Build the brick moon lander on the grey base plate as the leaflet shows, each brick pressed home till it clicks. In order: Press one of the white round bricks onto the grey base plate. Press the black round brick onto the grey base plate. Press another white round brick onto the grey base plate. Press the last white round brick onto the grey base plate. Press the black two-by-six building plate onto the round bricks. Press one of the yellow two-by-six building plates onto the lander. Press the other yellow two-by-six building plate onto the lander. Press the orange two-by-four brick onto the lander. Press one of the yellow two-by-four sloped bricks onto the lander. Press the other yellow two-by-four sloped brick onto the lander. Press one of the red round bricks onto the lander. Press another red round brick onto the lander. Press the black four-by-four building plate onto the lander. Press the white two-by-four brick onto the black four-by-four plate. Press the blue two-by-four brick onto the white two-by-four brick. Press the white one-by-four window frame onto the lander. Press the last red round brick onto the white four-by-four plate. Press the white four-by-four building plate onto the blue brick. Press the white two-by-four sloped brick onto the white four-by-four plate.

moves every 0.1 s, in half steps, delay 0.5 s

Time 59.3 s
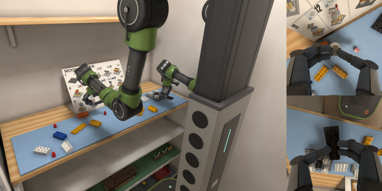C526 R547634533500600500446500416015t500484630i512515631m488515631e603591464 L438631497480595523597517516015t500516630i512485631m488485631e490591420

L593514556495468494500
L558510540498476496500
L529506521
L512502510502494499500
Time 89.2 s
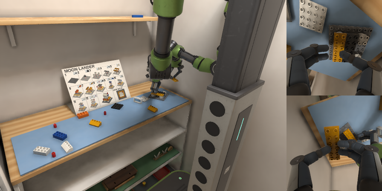C526 R556610565487598513408493461015t500484630i512516631m488516631e609568495 L527637557500600500546500589034t500526629i512475631m488475630e522563455

R468532525478596545500 L343500406498518501500
R478544513471594535500 L343500406498516501500
R487552504464594527500 L343500406498514501500
R496554497460590518500 L343500404498514501500
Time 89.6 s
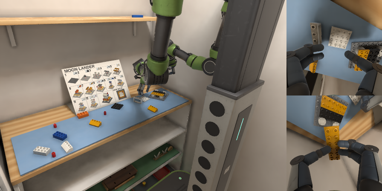C526 R544611578471591530405469503015t500484630i512516631m488516631e604568501 L506636545500600500554500584048t500533630i512468631m488468631e519565447

R502556490457588513500 L343500404498514501500
R508556485453586505500 L343498404498514501500
R512556479450584498500 L343498406498514501500
R516556474448582490500 L343498406498516501500
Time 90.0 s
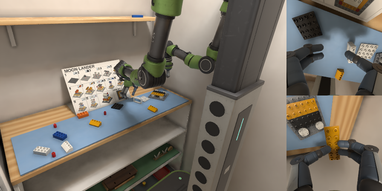C526 R537616583467586539437449558015t500484630i512516631m488516631e600567507 L477636528500600500564500577049t500533630i512468631m488468631e512565442

R518556469445580485500 L343498406498518501500
R517554471451576482500 L350498410498518501500
R511550477461568484500 L362498417498518501500
R506540486474552488500 L394502435498514501500
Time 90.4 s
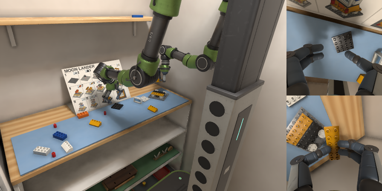C526 R537626582479593531478465591015t500484630i512516631m488516631e597565512 L451636512501600500569499572049t500533630i512468631m488468631e501563444

R501526493487536496500 L428508454499510503500
R502512499 L462512474501506502500
L485514487
R503500501500502500500t500506497
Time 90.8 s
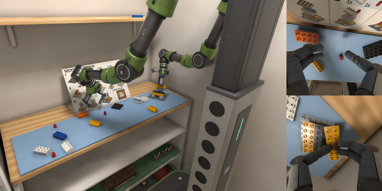C526 R540635577496600508520493598015t500484630i512516631m488516631e593563520 L426637497501600500576499565049t500533630i512468631m488468631e483555446

R502500499
L502500499498500501500
hold
hold
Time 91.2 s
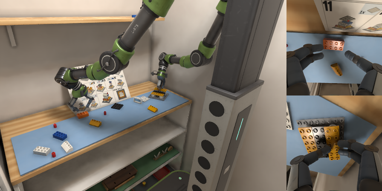C526 R540640576500600500539500592015t500484630i512516631m488516631e593562521 L414638490500600500580500560049t500533630i512468631m488468631e472549447

hold
hold
hold
R503498501 L504496500
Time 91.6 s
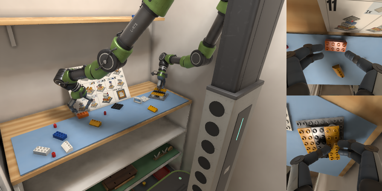C526 R540640576500600499540500592015t500484630i512516631m488516631e592562522 L413639490500600500580500560049t500533630i512468631m488468631e472548447

L506496499
hold
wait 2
R504502498 L502508499
R504504500502502499500 L502518499
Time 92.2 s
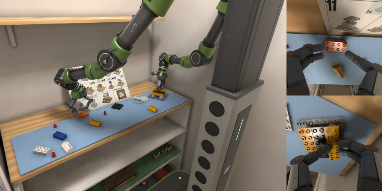C526 R540640576500600500540500592015t500484630i512516631m488516631e592562522 L413639490500600500580500560049t500533630i512468631m488468631e472548447

R504506498 L499526498
R502506499 L501528497
R501504497 L501522497
R501502497 L504516498
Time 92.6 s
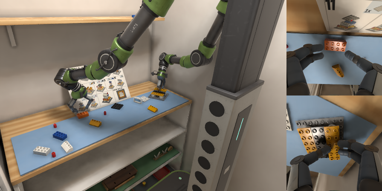C526 R540640576500600500540500592015t500484630i512516631m488516631e592562522 L414639490500600500580500560049t500533630i512468631m488468631e472549447

R501502497
Lt500496499i500504499m500504499
R504504498 Lt500495499i500505499
R504506498 L504498498m500504500
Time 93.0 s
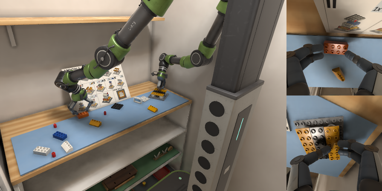C526 R541641576501600500541499591015t500484630i512516631m488516631e592562522 L413644490500600499580500560049t500533630i512468631m488468631e468544449

R504512498 Li500501500m500501500
R505516497 Lt500497499i500502500m500502500
R505520497 Lt500494498i500504499m500504499
R507524496497500499500 Lt500492497i500505498m500505498
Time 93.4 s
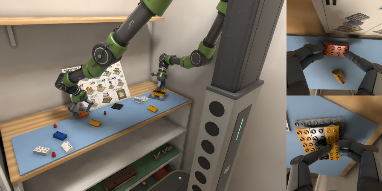C526 R541641576501600500541499591015t500484630i512516631m488516631e592562521 L413645490500600500580500560046t500532630i512469631m488470631e466543450

R507528496
R508530494
Li500506498m500506498
hold
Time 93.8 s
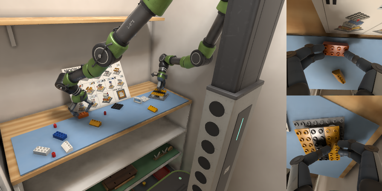C526 R541642576501600500540499591015t500484629i512516630m488515630e592562522 L413645489500600500580500560044t500531630i512470631m488470631e466543450

hold
R509524496
hold
L502498504
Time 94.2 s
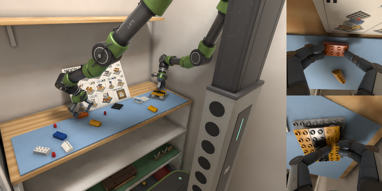C526 R541643576500600500540500591015t500484627i512517630m488516630e592562523 L414645489500600500580500560044t500531629i512470631m488470631e466542450

hold
hold
L502498504
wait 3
R505512497t500505499i500495499m500496499
